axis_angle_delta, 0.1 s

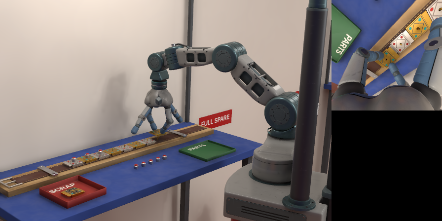R 583 -208 68, 0 0 -100, 96 -30 0, 25, tips 0 -23 155, 124 0 138, 0 21 154, -120 0 142. Base. Camera -378 1567 703, 45 -85 -27, -88 -47 2

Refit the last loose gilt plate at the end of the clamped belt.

position: 0.0 0.0 0.0; gripper: 1.0; thumb: 0.0 1.7 -0.8; index: 0.3 0.0 -0.3; middle: 0.0 -2.7 -1.7; ring: -0.3 0.0 -0.3
base: 0.0 0.0 0.0
